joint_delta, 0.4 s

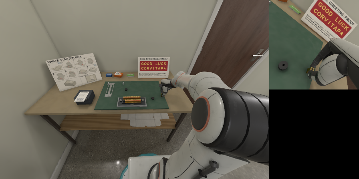R joints 20 0 118 24 30 -53, 609 -124 47, 7 0 -100, 100 1 7, 0, tips 21 50 176, 23 80 178, 9 62 98, -14 57 88, -30 57 79. Torso joints 313. Base. Head -3 40. Camera 26 152 590, 77 -3 -64, -4 -100 0

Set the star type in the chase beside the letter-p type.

R490470475422550569500t501513496i502487496m500500495r500501495l500501497 B500500500
